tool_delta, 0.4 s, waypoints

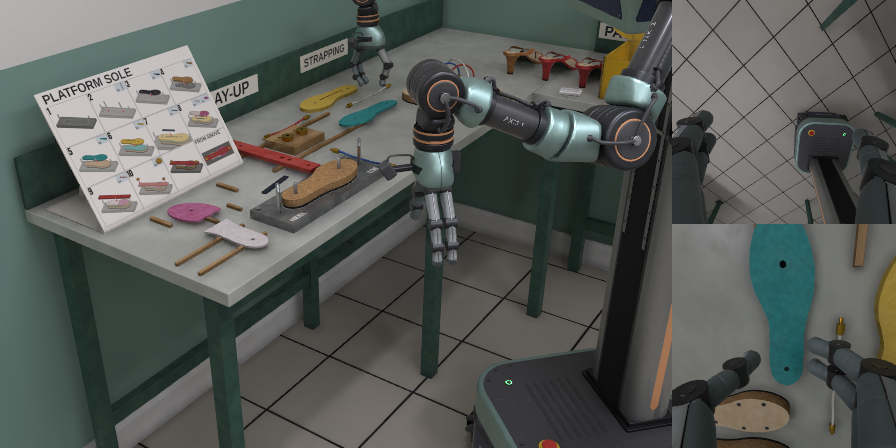R 87 693 2128, 8 99 -7, -80 10 59, 44, tips 0 -31 145, 12 30 146, -12 30 146. L 136 612 1119, 0 100 0, -21 0 98, 126, tips 0 75 145, 12 -74 147, -12 -74 147. Base. Camera 1584, -1 47 88, 100 2 0

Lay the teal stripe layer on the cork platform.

R499507568500500511499t500500500i500500500m500500500 L500500500 B500500500
